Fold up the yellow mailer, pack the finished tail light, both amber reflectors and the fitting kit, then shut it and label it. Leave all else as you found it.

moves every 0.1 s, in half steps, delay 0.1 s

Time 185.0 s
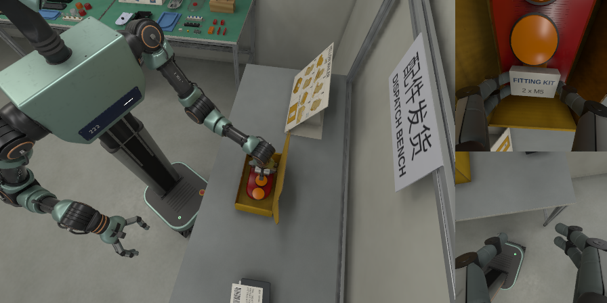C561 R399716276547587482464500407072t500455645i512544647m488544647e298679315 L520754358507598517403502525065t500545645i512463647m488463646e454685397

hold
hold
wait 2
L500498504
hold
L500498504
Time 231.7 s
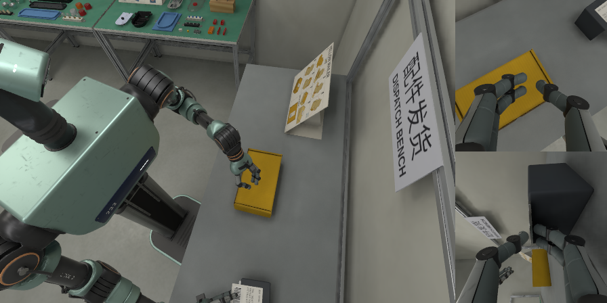C561 R482751229594500534500600500007t500488646i512511647m488514646e382693243 L504716326533587463425500434013t500516646i512486646m488486647e432680406

Rt500506500i500494500m500495500
Rt500501499i500498499m500495500
Rt500500499i500499499m500495500
Rm500495500
Rt500503499i500497499m500500499
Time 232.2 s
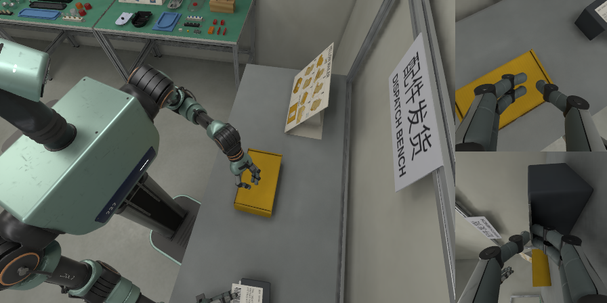C561 R482751229594500534500600500000t500491646i512509647m488508647e382693243 L503716326533587463425500434013t500516646i512486646m488486647e432680406

Rt500506498i500495498m500499499
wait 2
Ri500495498
R494494500m500498499
R488480502
R484468502
R480462504t500502499m500495497
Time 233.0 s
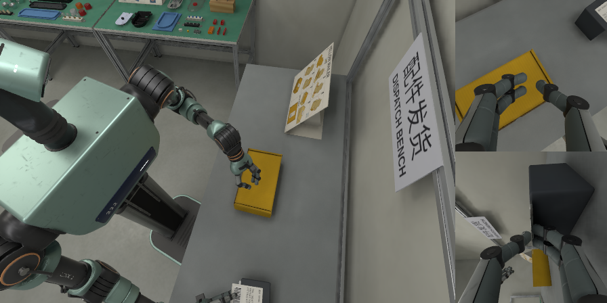C561 R481750229594500533500600500000t500494645i512509647m488509647e380694243 L504717326533587463425500434013t500516646i512486646m488486647e432680406

R480458504500498498500t500502499m500497499
R480458504
R480450504500502500500
R472446502498512508500i500494498m500497498
R468436502498522512500i500499500m500495497
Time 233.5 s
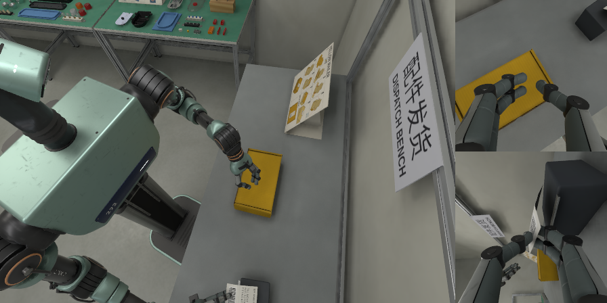C561 R477740230594501533499600500000t500495644i512509647m488508647e368693247 L503716326533587463425500434013t500516646i512486646m488486647e432680406

R452440500498534518500m500493497
R438448502500542524500t500503499m500494498
R436458502500544524500
R444462500498540522500
R452470498498536518500
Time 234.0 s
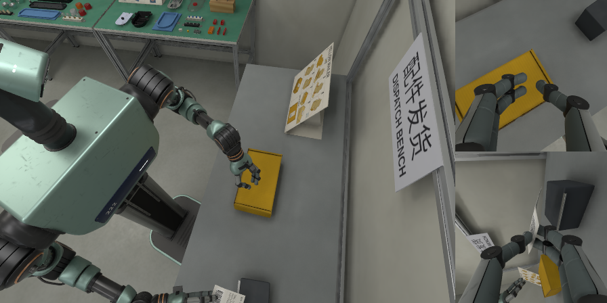C561 R464728229598519505481598502000t500494645i512510648m488507646e342686260 L503716326533587463425500434013t500516646i512486646m488486647e432680406

R452470496500530516500
R446470496500526514500
R442468496500522512500
R456476498500516508500
R482488498
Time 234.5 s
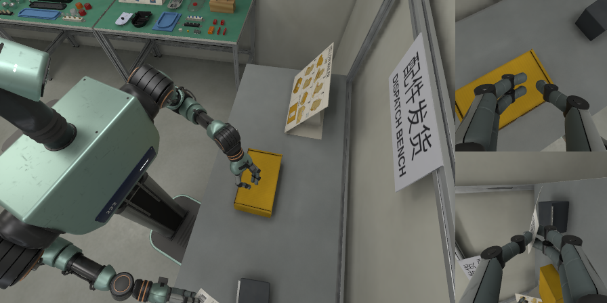C561 R450720228592533480468594507000t500494645i512510648m488506646e329675272 L503716326533587463425500434013t500516646i512486646m488486647e432680406

hold
hold
hold
Rt500504498i500496499
hold
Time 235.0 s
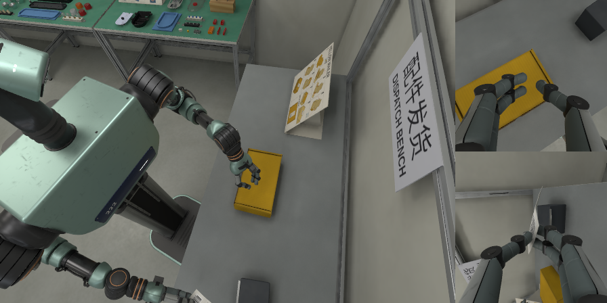C561 R448719228591534477467594508000t500494645i512510648m488506646e327673273 L503716326533587463425500434013t500516646i512486646m488486647e432680406

R500500500
hold
hold
R500498500
hold
B500501500
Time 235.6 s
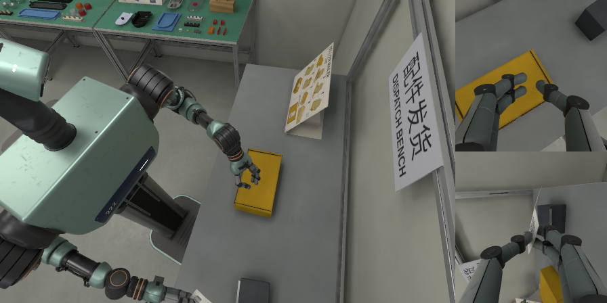C561 R448719228591534477467594508000t500494645i512510648m488507646e327674274 L503716326533587463425500434013t500516646i512486646m488486647e432680406

B498506499
B495514496
B491523494
R500496508498500500500 B489531492
B486539491
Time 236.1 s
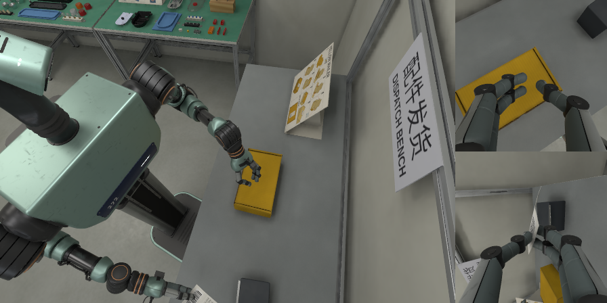C561 R448719233591534476467594509000t500494645i512510648m488507646e328673279 L504716330533587463424500435013t500516646i512486646m488486647e434680411

R500498506 B483547489
B481553487
B480558486
B478564484
B476567484
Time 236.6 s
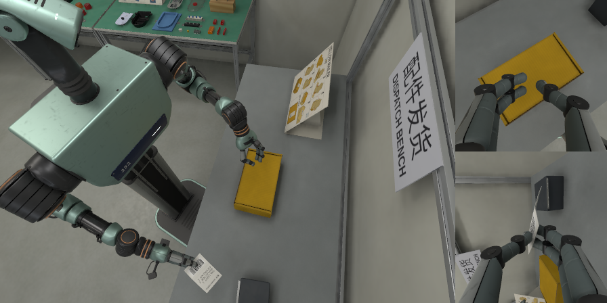C561 R449719258590534472467594510000t500494645i512510648m488507646e331673307 L510716353531587461421500438013t500516646i512486646m488486647e442680434

B476568483
B475571483
B476570483
B476570483
B476569483
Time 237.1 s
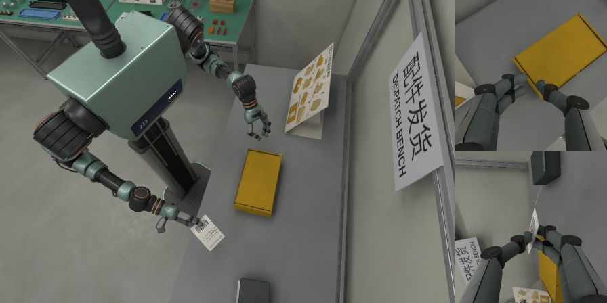C561 R453719292588534467468594512000t500494645i512510648m488507646e337674348 L519716384528587459418500443013t500516646i512486646m488486647e456680468

B477564484
B479559485
B481554487
B482550488
B485542490
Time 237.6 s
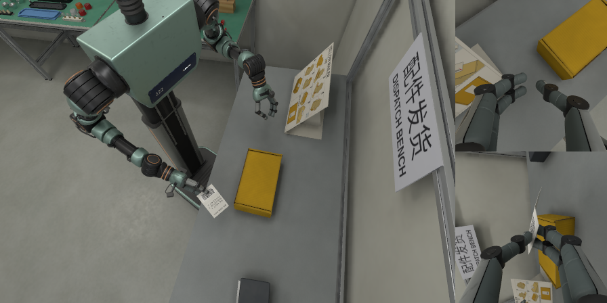C561 R458719322586534462468594513000t500494645i512510648m488507646e345673385 L529716410526587457415500448013t500516646i512486646m488486647e471680498

B488535491
B491526494
B493518495
B496509498
hold
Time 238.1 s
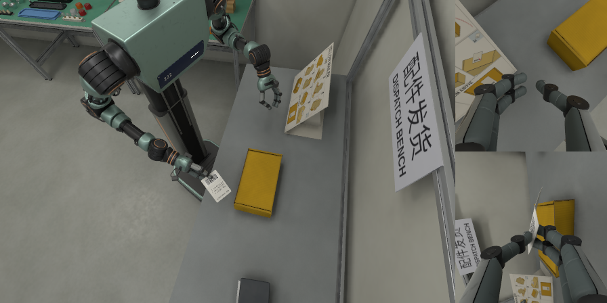C561 R461719336585534460469594514000t500494645i512510648m488507646e350673403 L534716422525587457413500450013t500516646i512486646m488486647e479680513

hold
hold
hold
hold
hold
